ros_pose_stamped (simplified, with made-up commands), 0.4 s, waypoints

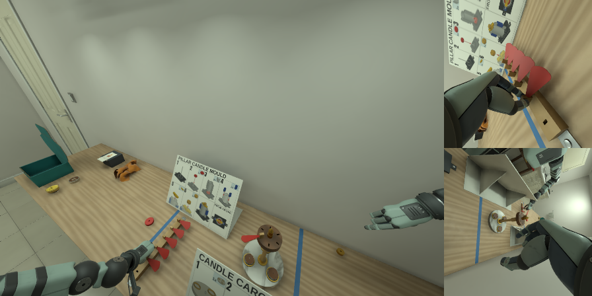R 443 -436 321, 35 11 -93, -28 96 1, 33, tips 13 7 104, 13 71 105, 5 36 62, -9 34 55. L 415 344 42, 15 31 -94, -91 41 -1, 0, tips 13 -29 104, 14 -44 106, 6 -37 59, -8 -34 53. Base. Camera 144 7 748, 86 7 -51, 8 -100 0
right_pose: {position: {x: 0.4428, y: -0.4360, z: 0.3210}, orientation: {x: -0.137, y: 0.973, z: 0.029, w: 0.185}}
right_gripper: {position: 0.0335}
right_thumb: {thumb_x: 0.0126, thumb_y: 0.0075, thumb_z: 0.1045}
right_index: {index_x: 0.0126, index_y: 0.0709, index_z: 0.1055}
right_middle: {middle_x: 0.0053, middle_y: 0.0363, middle_z: 0.0619}
right_ring: {ring_x: -0.0087, ring_y: 0.0339, ring_z: 0.0554}
left_pose: {position: {x: 0.4152, y: 0.3440, z: 0.0423}, orientation: {x: -0.535, y: 0.827, z: 0.089, w: 0.150}}
left_gripper: {position: 0.0000}
left_thumb: {thumb_x: 0.0130, thumb_y: -0.0287, thumb_z: 0.1041}
left_index: {index_x: 0.0138, index_y: -0.0437, index_z: 0.1056}
left_middle: {middle_x: 0.0055, middle_y: -0.0366, middle_z: 0.0594}
left_ring: {ring_x: -0.0082, ring_y: -0.0338, ring_z: 0.0526}
base: {forward: 0.0000, left: 0.0000, turn_left: 0.000}

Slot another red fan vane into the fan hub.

right_pose: {position: {x: 0.4424, y: -0.4360, z: 0.3213}, orientation: {x: -0.139, y: 0.972, z: 0.031, w: 0.186}}
right_gripper: {position: 0.0348}
right_thumb: {thumb_x: 0.0127, thumb_y: 0.0068, thumb_z: 0.1045}
right_index: {index_x: 0.0123, index_y: 0.0723, index_z: 0.1055}
right_middle: {middle_x: 0.0053, middle_y: 0.0362, middle_z: 0.0616}
right_ring: {ring_x: -0.0080, ring_y: 0.0343, ring_z: 0.0548}
left_pose: {position: {x: 0.4260, y: 0.3208, z: 0.0886}, orientation: {x: -0.535, y: 0.827, z: 0.089, w: 0.150}}
left_thumb: {thumb_x: 0.0150, thumb_y: -0.0456, thumb_z: 0.0982}
left_index: {index_x: 0.0176, index_y: -0.0255, index_z: 0.0971}
left_middle: {middle_x: 0.0055, middle_y: -0.0366, middle_z: 0.0554}
left_ring: {ring_x: -0.0082, ring_y: -0.0339, ring_z: 0.0494}
base: {forward: 0.0003, left: -0.0003, turn_left: 0.001}
